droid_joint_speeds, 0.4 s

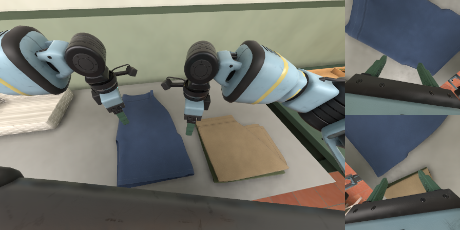R joints 115 19 -79 104 92 -100 -2, 436 -34 142, -6 0 -100, 100 -4 -6, 82. L joints 126 51 -90 119 94 -91 11, 451 216 150, 4 0 -100, -84 -55 -4, 82. Torso joints 383. Base. Head 5 52. Camera 198 7 478, 61 5 -79, 9 -100 0

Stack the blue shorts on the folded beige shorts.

[0.04, -0.23, -0.03, -0.33, -0.10, 0.00, -0.55, 0.21, -0.02, 0.28, 0.04, 0.19, 0.04, -0.04, -0.55, 0.21, 0.000, 0.000, 0.000, 0.000, 0.00, 0.00]
